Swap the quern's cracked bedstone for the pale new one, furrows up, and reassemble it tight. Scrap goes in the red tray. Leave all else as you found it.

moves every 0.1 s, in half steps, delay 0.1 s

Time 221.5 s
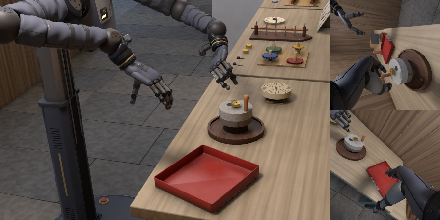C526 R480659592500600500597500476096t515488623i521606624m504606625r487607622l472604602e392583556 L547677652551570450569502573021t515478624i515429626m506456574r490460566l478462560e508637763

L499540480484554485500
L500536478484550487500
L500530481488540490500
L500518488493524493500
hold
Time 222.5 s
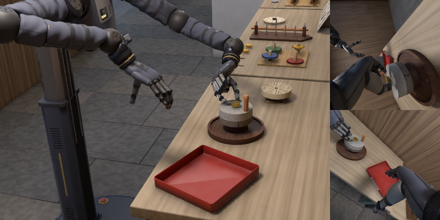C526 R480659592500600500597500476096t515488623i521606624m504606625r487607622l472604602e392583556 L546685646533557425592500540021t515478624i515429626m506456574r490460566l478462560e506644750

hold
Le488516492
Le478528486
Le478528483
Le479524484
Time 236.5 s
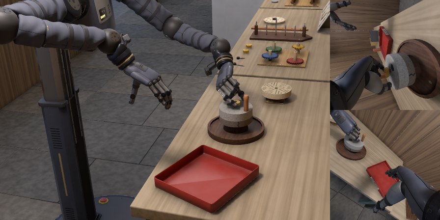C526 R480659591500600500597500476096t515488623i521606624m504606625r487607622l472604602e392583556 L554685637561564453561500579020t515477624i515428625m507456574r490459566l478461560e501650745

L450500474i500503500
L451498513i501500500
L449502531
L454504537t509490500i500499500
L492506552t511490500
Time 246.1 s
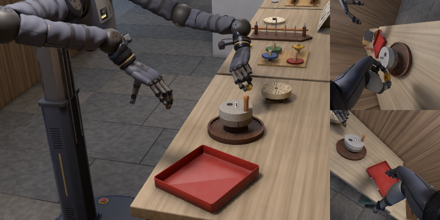C526 R480659592500600500597500476096t515488623i521606624m504606625r487607622l472604602e392583556 L566684668540587470560500580013t516473624i517434625m507455563r490458556l478459551e509639755

L518572531
L507578512
L501576503
L500564500
L500548500
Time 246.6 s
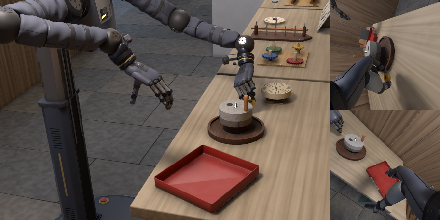C526 R480659591500600500597500476096t515488623i521606624m504606625r487607622l472604602e392583556 L568704672539587470560500580013t516473624i517434625m507455563r490458556l478459551e505644749

L500532500
L500522500t502486496i500513496r500499500l500499500
L498510499t501495499i500505499
Lt500501500i501499500r500501500l500501500
Lt499502500i501498500r500501500l500501500
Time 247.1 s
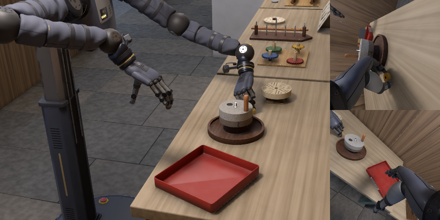C526 R480659592500600500597500476096t515488623i521606624m504606625r487607622l472604602e392583556 L568710671540587470560500580015t516474624i516433626m507455563r490458556l478459551e505646747

Lt500503500i501497500
Lt500504500i500496500
Lt500507500i500494500m500501505r500501504l501500503
Lt499505500i498495500m500501506l501501503
Lm500500507r500501507l501501506
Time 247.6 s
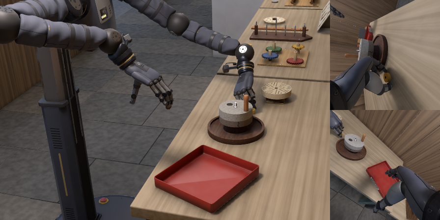C526 R480659592500600500597500476096t515488623i521606624m504606625r487607622l472604602e392583556 L568710672540587470560500580024t516481624i516426625m507456567r490459559l478460553e505646747

Lm500500506
Lm500500505r500500504l500500502
Li500499500r500500502l500500502
Lr500500502
Lm499500501
Ll501500501
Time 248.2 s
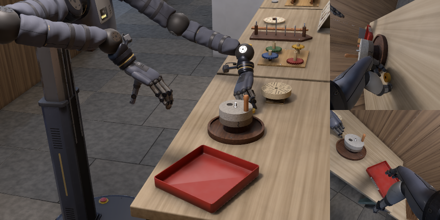C526 R480659592500600500597500476096t515488623i521606624m504606625r487607622l472604602e392583556 L568710672540587470560500580026t515481624i515425625m506456574r490460566l478461559e505646747

L500498500m500500501
L500482500
L502462501500496500500t500504500i500496500e509488527
L500446500501478506500t500513500i500488500
L499436497501456510500t500521500i500480500
L498434496501442513500t500525499i500476499
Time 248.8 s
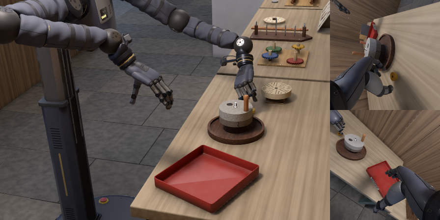C526 R480659592500600500597500476096t515488623i521606624m504606625r487607622l472604602e392583556 L568699672541588478546501589044t515493625i515412626m506456574r490460566l479461559e506643755

L499434494502436516500t500519498i500482498
L500436493502434516500
L498440489502432516500
L495446482502432516500
L491452477500432514500
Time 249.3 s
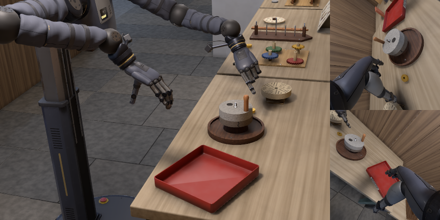C526 R480659592500600500597500476096t515488623i521606624m504606625r487607622l472604602e392583556 L567682670534594504485501599072t515512623i515394624m506456574r490460566l479461559e507640759

L485460471494432513500
L483468465489434510500
L477476459487434508500
L474480452487432508500
L470484447487432508500
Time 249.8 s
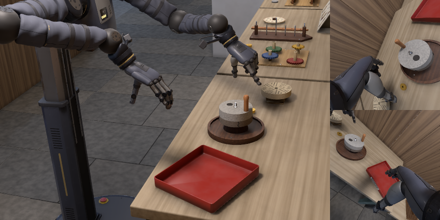C526 R480659592500600500597500476096t515488623i521606624m504606625r487607622l472604602e392583556 L561674660518598511429505570072t515512623i515394624m506456574r490460566l479461559e505645744

L469488446487434508500
L469488446486434507500
L470488447486434507500
L469488449487434508500e493476416
L468486450487436508500e508456426
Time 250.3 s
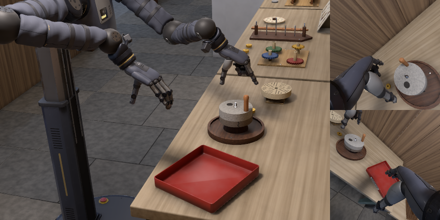C526 R480659592500600500597500476096t515488623i521606624m504606625r487607622l472604602e392583556 L552670645504600505401504513072t515512623i515394624m506456574r490460566l479461559e500645720

L475488457489446505500e512452441
L482492469492460504500e510460456
L491494485495480504500e505476477
L497498498499494502500
hold
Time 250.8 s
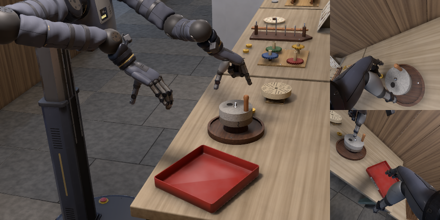C526 R480659591500600500597500476096t515488623i521606624m504606625r487607622l472604602e392583556 L548668638500600500402500482072t515512623i515394624m506456574r490460566l479461559e502637710

hold
hold
Lt500503499i501496498m500499503r500500501
Lt500510495i502488494m498490521r500499511l500501504
L500500500t500518490i504481489m497458539r497479540l499496526
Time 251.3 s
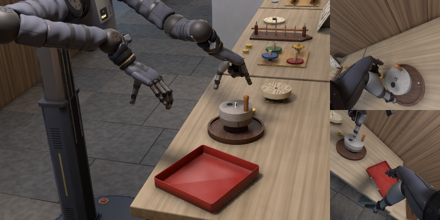C526 R480659591500600500597500476096t515488623i521606624m504606625r487607622l472604602e392583556 L548668638500600500402500482077t515516621i516392623m507455581r490460569l479461560e502637710

Lt498519487i505480487m497427532r496439546l495465545
Lt499513490i504484487m497432513r497417525l490424527
Lt501507493m502459496r500437501l490420497
Lt501503496i501496495m502479492r502471492
Lr501486493l500483485
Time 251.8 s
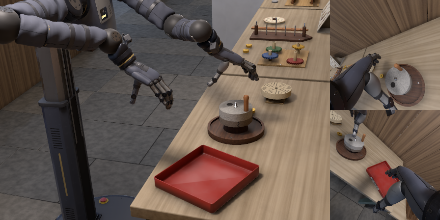C526 R480659592500600500597500476096t515488623i521606624m504606625r487607622l472604602e392583556 L548668638500600500402500482096t515536607i521371608m504376611r487378609l468379589e502637710

L500502500t500497503i500505504m500499502r500497501l503500500
L500516500t500495505e502500504
L500536500i500505504m500505504e506498509
L500558500t500493505i500504503m500502501r500502501e507498512
L500574500t500499501i500502502m500502502r500504502l501503503e505500511
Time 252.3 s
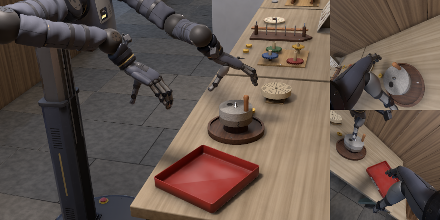C526 R480659592500600500597500476096t515488623i521606624m504606625r487607622l472604602e392583556 L548676638500600500402500482096t515531612i521377612m504375613r487375610l471379589e503637712

L499570502t500497502i500504503m500505504r500504503l501504504e504500508
L499556502t500498501e503498502
L500542500t500497502i500501501m500501500l500501501e504494501
L500532500t500488506i500508503m500503500e506492499
L500518500t500501499i500500501m500500501e503494499
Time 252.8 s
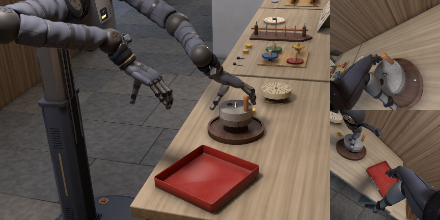C526 R480659592500600500597500476096t515488623i521606624m504606625r487607622l472604602e392583556 L548691638500600500402500482096t515525616i521381615m504379615r487379613l472383592e504636712

L500506500t500495502i500505502m500502501r500506504l500504504
Lt501483506i500512505m500506502
Lt500501500i500501500m500503502r500503502l500502502
Lt500503500i500497499m500502503r500505503l500505504
Lt500503500i500499500m500498500r500501501l500502501
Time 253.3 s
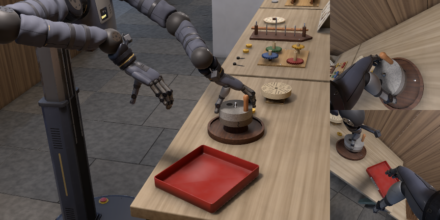C526 R480659592500600500597500476096t515488623i521606624m504606625r487607622l472604602e392583556 L548692638500600500402500482096t515520618i521381616m504383618r487384616l471387596e504635712

Lt501481505i499511504m500504500
Lt502460506i499522507m500510501
Lt503454503i499526507m500513502
Lt503459501
Lt502458500i499527507m500514503r500502501l500501501
Li499528508m500515504l500502502
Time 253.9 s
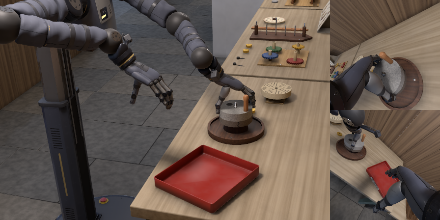C526 R480659592500600500597500476096t515488623i521606624m504606625r487607622l472604602e392583556 L548692638500600500402500483096t516507623i522384617m504384618r487386618l471389597e504635712

Lr500502501
hold
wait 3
L500484500e511486502
L500466500e521470504
L498444499e528454504
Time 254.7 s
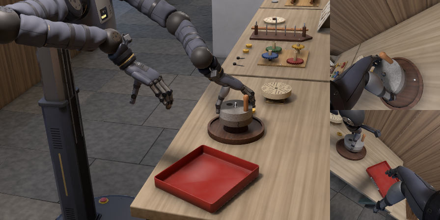C526 R480659591500600500597500476096t515488623i521606624m504606625r487607622l472604602e392583556 L548690638499600500402500482096t517507623i522383617m504384619r487387618l471390599e506633713

L498434503e532442509
L497436515t500457499i498528507m501514503e533446519
L496440531e529466536
L495464559e526490563
L496488583e522504586
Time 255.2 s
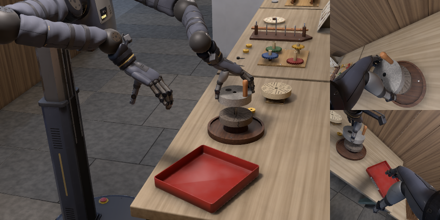C526 R480659591500600500597500476096t515488623i521606624m504606625r487607622l472604602e392583556 L547676642500600500402500482096t516507623i521384617m504384619r487387618l471390599e514623721

L493504598e517510598
L491506602e511508600
L489506600e505506599
L491508597e498504597
L490524592e491506590
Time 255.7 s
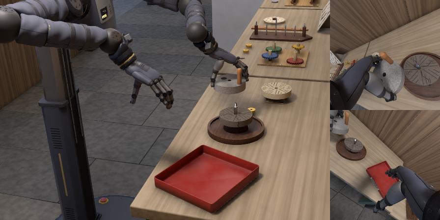C526 R480659592500600500597500476096t515488623i521606624m504606625r487607622l472604602e392583556 L545678669500600500402500482096t516507623i521384617m504384619r487387618l471390599e517625749

L492538581
L494556556t500457499m502515502
L496570531
L498576511
L500572500
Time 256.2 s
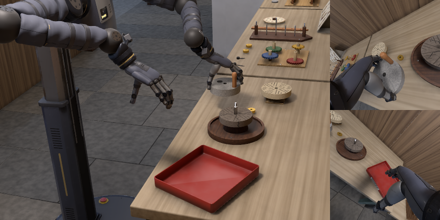C526 R480659592500600500597500476096t515488623i521606624m504606625r487607622l472604602e392583556 L544693685500600500402500482096t515507623i522384617m504384619r487387618l471390599e512632760

L498560499
L500542500
L499526502
L497520501t500468501i498521506m501511502
L498510499t500489502i499507503m500504501
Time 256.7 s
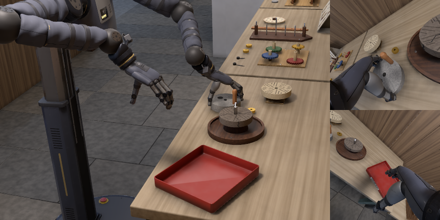C526 R480659592500600500597500476096t515488623i521606624m504606625r487607622l472604602e392583556 L544708685500600500402500482096t515508623i521384617m504384619r487387618l471390599e509638758

Lt500501500i500499500m500499500r500499499l500499499
Lt501502499i500498498m500498498r500497498l500498498
Lt501502498i500497497m500497497r500496497l500496497
Lt501503498i500496497m500496497r500495497l500495497
Lt500512495i500492494m500493495r500492495l500493494
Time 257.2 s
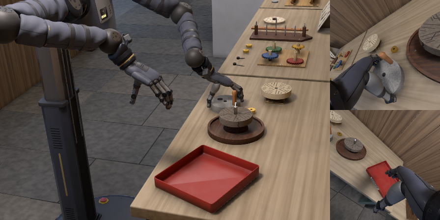C526 R480659592500600500597500476096t515488623i521606624m504606625r487607622l472604602e392583556 L544708685500600500402500482096t515511622i522380615m504381617r487384616l471387596e509638758

Lt501515494i500495497m500496498r500494496
Lt500513494i499500500m500499500
Lt498507496i500504503
Lt499503498
Lt500501499
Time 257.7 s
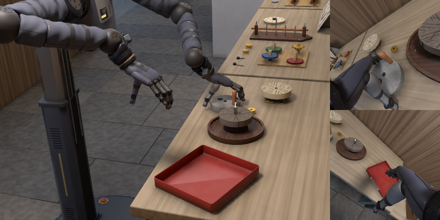C526 R480659592500600500597500476096t515488623i521606624m504606625r487607622l472604602e392583556 L544708685500600500402500482096t515527614i521378613m504377615r487377612l471382591e509638758

hold
hold
R515502510 L500482500
R531504523500498500500 L500462500
R549506535 L502446501e513476509
R565506543500496500500 L502438501e515472510
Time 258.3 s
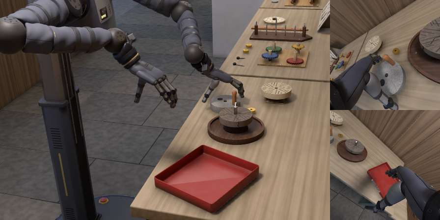C526 R488660597500600500597500477096t515488623i521606624m504606625r487607622l472604602e398596554 L544699685500600500402500482096t515528614i522379614m504377615r487377612l471382591e510635760

R577508551 L502436501e513472509
R582508557500496500500 L506438502t500503498i500498498m500498498r500498498l499498498e513472509
R582508561498494499500 L526448508500508500500
R582508561 L549464513500516500500
R583508559500496500500 L573484519500522500500l500499499
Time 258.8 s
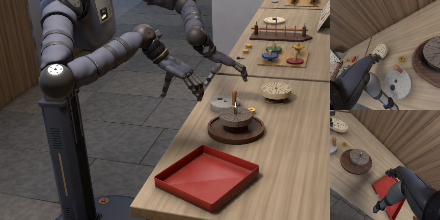C526 R508662611500600500598500480096t515488623i521606624m504606625r487607622l472604602e426628561 L550686687500600500401501488096t516531612i522377612m504376613r487375610l470380589e513627764

R583510559500496500500e597542549 L591502526499528502500
R583510559500496500500 L599512527500530500500
R582508557501494498500 L601512528500530500500
R581508555 L599512527498530499500e508480503
R581510555499496497500 L598512526498530499500
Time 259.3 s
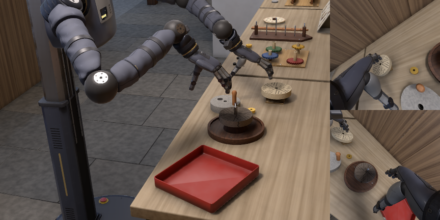C526 R531664627499600500599501485096t515488623i521606624m504606625r487607622l472604602e451637576 L576688694499600500401499516096t516531612i522377612m504375613r487375610l471379589e515621768

R578522556498494499500 L590512523500528500500
R571536549 L579510521499526497500
R549554535501496498500 L561506516499518497500
R527564518501496498500 L538504511499512497500
R508556505 L517500504
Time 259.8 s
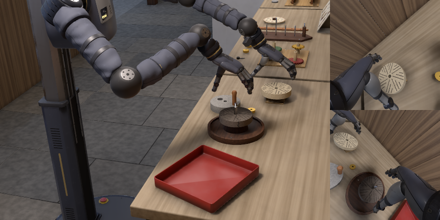C526 R548676638499600500599501489096t515488623i521606624m504606625r487607622l472604602e462642589 L595691699500600500407500536096t516531612i522377612m504375613r487375610l471379589e517620762

R500538500501498498500 L503500499
R498518499
R498506499
hold
R500500500
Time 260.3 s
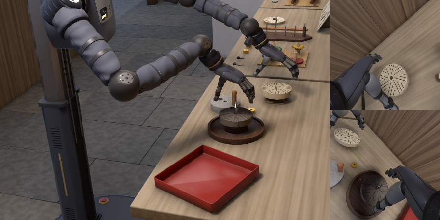C526 R548681638500600500600500490096t515488623i521606624m504606625r487607622l472604602e461644590 L596691699501600500407501536096t516531612i522377612m504375613r487375610l471379589e517620761

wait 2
Rt500499500i500502500
Rt500493497i500508496m500504498r500502499
Rt499485492i500517490m500513492r500509495l500505497
Rt499480487i500521486m500516489r500515491l499512491
Rt499483486i500518485m500515488r500516489l499515488
Rt500490491i500510490m500513490r500515488l498515486
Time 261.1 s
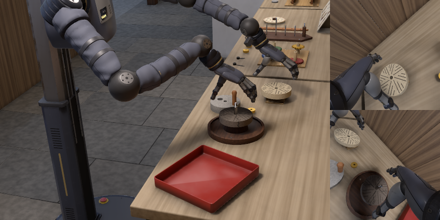C526 R548681638500600500600500490096t514471614i521623615m504620616r487618615l471612597e461644590 L596691699501600500407501536096t516531612i522377612m504375613r487375610l471379589e517620761

Rt501495495r500510491
Ri500502498l498506493
hold
R500508500t500505505i500494505m500495505r500495504l501498503 L500508500
R500522500i500495505 L500526500
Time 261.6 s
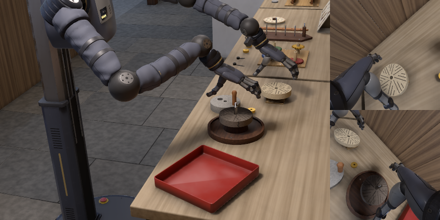C526 R548682638500600500600500490096t515465608i521629608m504629610r487630605l470623586e461644590 L596691699501600500407501536096t516531612i522377612m504375613r487375610l471379589e517621761

R500538500i500495504m500495504e494508501 L500538500t500496503i500503503m500504504r500504503l501503504
R503552499t500504501i500497501m500498500r500498502e492510504 L502542501
R503554499t501513507i500492504m500495501r500495504l501496504 L501540498t500498501i500499499m501500500
R500546500t500502502i500496503m500496503r500496504 L498534499t500490505i499504502m500503500
R499536502t500499500r500497503 L500522500500500500500t500499500i500504503m500505503r500502502l500501502
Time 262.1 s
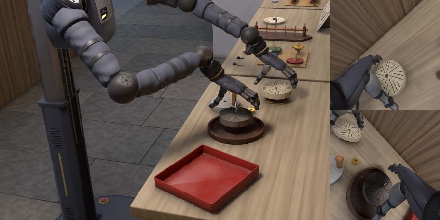C526 R548693638499600500600501490096t515475615i521620614m504622614r487623611l471619591e459647592 L596701699500600500407500537096t515528614i522378613m504378615r487379612l472383592e516626756

R499528502t500497498 L500510500t500499501i500503503m500504504r500504503l500503503
R497520501t500504502i500498501m500499500 Lt499500500i500503503m500503503r500504503l500504504
Rt501522509i500488505m500493502 Lt500497501i500505503m500505503r500505503l500505504
Rt500502501i500499500m500499500r500497502l500498502 Lt500497502i500506504m500506504r500504503l500505504
Rt500513505i500493504m500496502r500495503l500496504 Lt500497502i500501500m500505503r500504503
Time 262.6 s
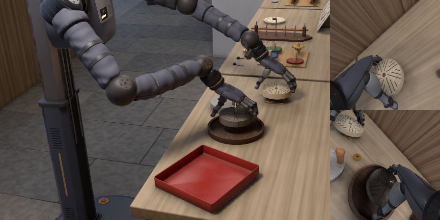C526 R548699638500600500600500490096t516484619i521617616m504617617r488621613l472617592e458649593 L596703699500600500407500537096t515522617i521383618m504385620r487385616l472389597e515626756

R498500499t501521505i499488504m500495501r500495503 Lt500497502m500499499r500504503l500504503
Rt503540506i499478506m500489502 Lm500499498r500505503l500507505
Rt503539504i499477506m500489502 Lt500497502r500506503l500507504
Rt503540502i499474507m500487504r500497502l500497502 Lr500506502
Rt502540501i499473507m500486504 Lt500495503i499500500r500501500l500501501
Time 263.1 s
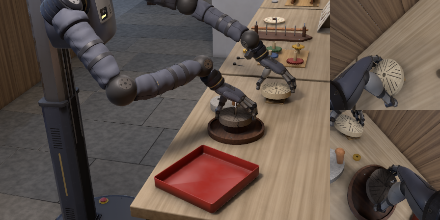C526 R548699638500600500600500490096t516491623i521615617m504615618r488616616l472613596e458648593 L596703699500600500407500537096t515518620i521383617m504385620r487391621l472398603e515626756

Rt501540501r500497502l500497502 Lt500495503l500499500
Rt499542500i499471508m501485504r500497502l500498502 Lt500495502
Lt500490503i500504502m500502501r500498499l500494496
Lt501469505i500514505m500508502
Lt501449502i500524507m500514503r501501500
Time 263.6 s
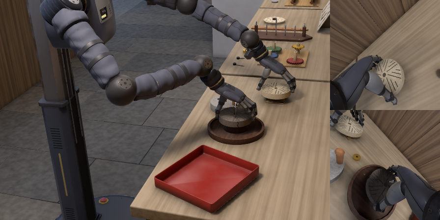C526 R548698638500600500599500490096t516492623i522615618m504615619r488611619l472609599e458649593 L596703699500600500407500536096t515513622i521383618m504385620r487390620l472395602e515626756

Lt502444498i499528507m500517503r501503501
Li499529507m500518503r501505501
Lt501449498i499530507r500506502
R500494500 L500492500m501519503
R500478500 L500478500r501507502
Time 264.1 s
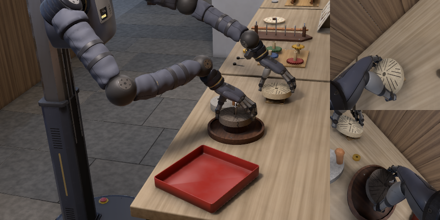C526 R548698638500600500599500490096t516492623i522615618m504615619r488611619l472608600e458649593 L596703699500600500407500537096t516507624i521383617m504385620r487390620l472394601e515626756

R500456500 L500456500500498500500r501504501
R499436502t499542500i498470507 L498436499500494500500e510464521
R497432501 L495416497500488500500
R497430501 L493402493500484500500r501506502
R494434491e509474482 L479412477500484500500
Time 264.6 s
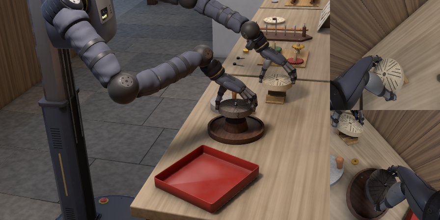C526 R548686638500600500600500490096t515491623i522615618m504614620r488611620l472608600e460645590 L596689698500600500405500530096t515508624i521383618m504385620r487389620l472394601e518618761

R489444476e499474473 L461436453500482500500
R480462454e482480462 L447462432500482500500t500449498r501504501
R470482430e459486449 L439484422500484500500
R464496412e445486442 L436496419500484500500
R463500407e437482442 L436498419500484500500t500450498r501506502
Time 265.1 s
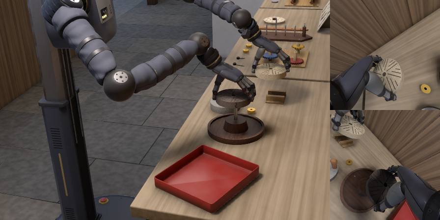C526 R544677626500600500600500490096t515491623i522615618m504614620r488611620l472608600e453640579 L584678683500600500401500514096t515508624i521384618m504385620r487389620l472393601e519616755

R462502408e435478446 L438498423501484498500
R461502410e435474450 L438500423501486498500
R461502410e437472454 L435502424500486500500r501504501
R462500408e438468457 L436500422500484500500
R461502407e439466462 L438498423500484500500
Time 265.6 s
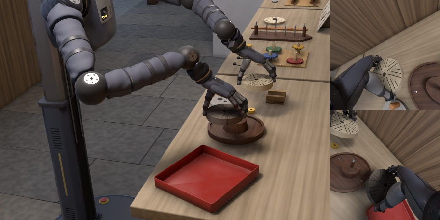C526 R534679600500600500600500490096t515491623i522615618m504614620r488611620l472608600e435632565 L567679661500600500400500499096t515508624i521384618m504385620r487389620l472393601e519619736

R461502407t502542500e441462466 L438498423500486500500i498531507m501519503r501506502
R462504408 L442498428500486500500
R464504409 L446498436498486499500
R465514415 L456498450498490499500t500450498r501504501
R469532427 L470498466500494500500
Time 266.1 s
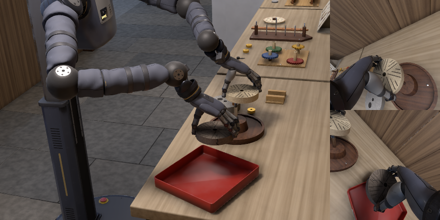C526 R524681574500600500600500490096t515491623i522615618m504614620r488611620l472608600e420623558 L551680641500600500401500485096t515508624i521384618m504385620r487390620l472393600e513622717

R476550446 L483496482500496500500
R485560468 L492496495
R493556486 L499496502r501506502
R497540498
R499520502
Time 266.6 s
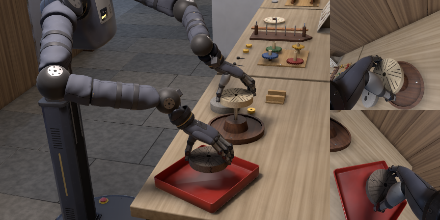C526 R519696563499600500600501490096t515491623i522615619m504614620r488611620l472608600e418626559 L549680637500600500402500482096t515508624i521384618m504385620r487390620l472393600e512622713

R499504502i497470507 Lt500451498r500504501
hold
R498494503498500499500
hold
Lr501505502
